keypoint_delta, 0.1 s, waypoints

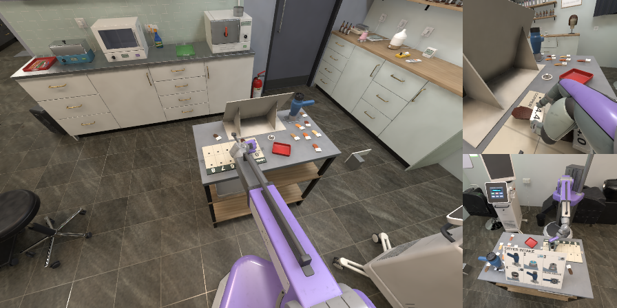R 92 776 730, -21 74 64, 94 -2 33, 7, tips 12 28 121, 16 68 123, 7 33 70, -8 29 64, -17 31 57. Base. Head 20 50. Camera 818, 0 77 64, 100 0 0

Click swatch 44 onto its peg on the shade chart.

R528497483506500503492500499t507534483i507456480m500500500r500500498l501500501 B500499500 E497500
